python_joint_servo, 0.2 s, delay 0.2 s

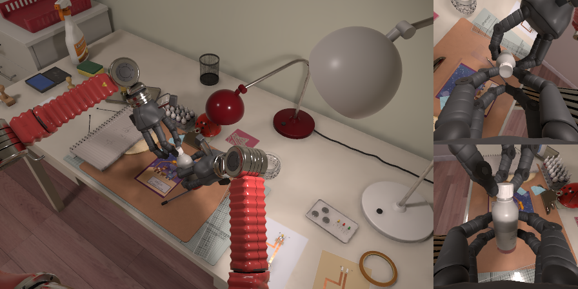R joints 24 25 -8 104 65 -85 48, 545 -170 120, 31 67 -67, 91 -42 0, 35, tips 18 -25 146, 18 26 146, -18 25 146, -18 -26 146. L joints 67 -1 -49 57 -102 93 -121, 558 -114 164, -25 -53 -81, -93 -10 35, 18, tips 19 17 146, 18 -17 146, -18 -6 146, -18 5 146. Torso joints 417. Camera -9 -373 838, 67 16 -72, 24 -97 2
right.servo_j([0.426, 0.443, -0.141, 1.815, 1.143, -1.482, 0.831])
right.gripper.move(0.035)
right.move_thumb(0.018, -0.025, 0.146)
right.move_index(0.018, 0.026, 0.146)
right.move_middle(-0.018, 0.025, 0.146)
right.move_ring(-0.018, -0.026, 0.146)
left.servo_j([1.177, -0.026, -0.856, 0.996, -1.786, 1.616, -2.114])
left.gripper.move(0.018)
left.move_thumb(0.019, 0.017, 0.146)
left.move_index(0.018, -0.017, 0.146)
left.move_middle(-0.018, -0.006, 0.146)
left.move_ring(-0.018, 0.005, 0.146)
torso.move(0.417)

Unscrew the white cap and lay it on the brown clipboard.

right.servo_j([0.425, 0.443, -0.142, 1.816, 1.141, -1.481, 0.830])
right.gripper.move(0.020)
right.move_thumb(0.018, -0.001, 0.135)
right.move_index(0.018, -0.013, 0.128)
right.move_middle(-0.018, -0.013, 0.128)
right.move_ring(-0.018, 0.012, 0.128)
left.servo_j([1.174, -0.026, -0.850, 1.004, -1.789, 1.623, -1.990])
left.gripper.move(0.002)
left.move_thumb(0.019, -0.003, 0.137)
left.move_index(0.018, 0.009, 0.133)
left.move_middle(-0.018, 0.020, 0.130)
left.move_ring(-0.018, -0.022, 0.129)
